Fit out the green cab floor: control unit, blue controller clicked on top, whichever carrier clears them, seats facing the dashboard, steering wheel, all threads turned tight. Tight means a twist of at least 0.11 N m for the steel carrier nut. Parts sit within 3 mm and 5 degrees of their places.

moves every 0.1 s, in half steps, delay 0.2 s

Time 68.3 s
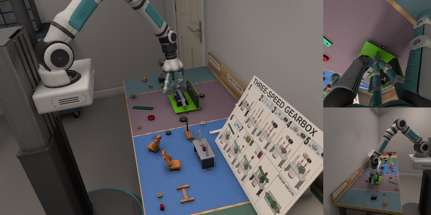C531 R504661566508598482591486461001t500493645i609464632m505508647r493505647l390464632e446522537

R503510497509608479500
R503510497510608481500t500508495m494492494r508493494l503501502
R503510497510608481500t500509495i496501503m493491494r509492494l503501502
R503510497509608479500t500510494i496501503m493491493r509492493l503501503
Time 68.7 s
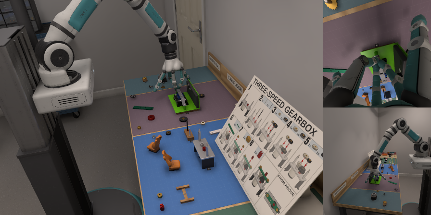C531 R504661566508598483524481405001t500493645i604466637m506507647r493505646l395466636e446521537

R503506497509584484500t500509495i498501501m493492494r508493494l501500501
R503496497505542492500t500503498i504499497m497497497r505498497l497499497
R503492497500490500500t500497500i509497493m501503499r500504499l492498493
R503492497495438508500t500494501i511496491m502505500r499506500
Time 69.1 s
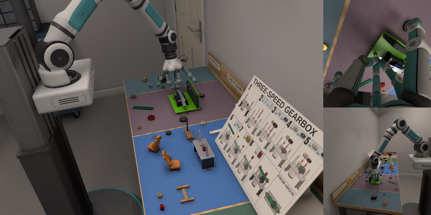C531 R504660566508598483477485404001t500492646i601467639m506506646r493505646l396466637e446521537

R499494498493406516500i508497493l493498494
R497498497492396518500
R497498497489394517500
R499498498489394517500
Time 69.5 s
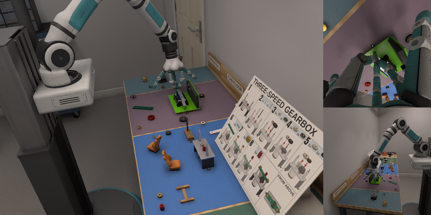C531 R505660566508598483536481409011t500487647i611464631m508511646r492510646l388464630e446521537

R499498498492394518500
R499498498493394520500
R499498496490396519500
R497498497490396519500
